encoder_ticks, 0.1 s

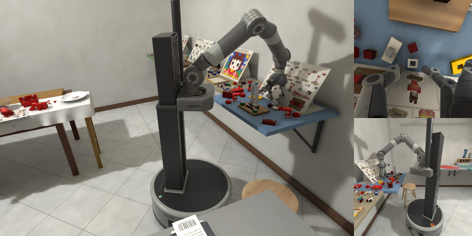R joints 7 44 44 100 -55 61 -90, 565 244 832, 0 0 -100, -62 79 0, 42, tips 0 -34 176, 30 124 157, 0 32 178, -30 124 157. Torso joints 685. Base. Camera 209 -1232 1427, -19 87 -45, 98 18 -7
2125,2553,2550,3186,1425,2737,1021,42,0,-34,176,30,124,157,0,32,178,-30,124,157,685,0,0,2048

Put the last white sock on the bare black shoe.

2119,2565,2541,3189,1419,2720,1034,42,0,-34,176,30,125,157,0,32,178,-30,125,157,685,0,0,2048
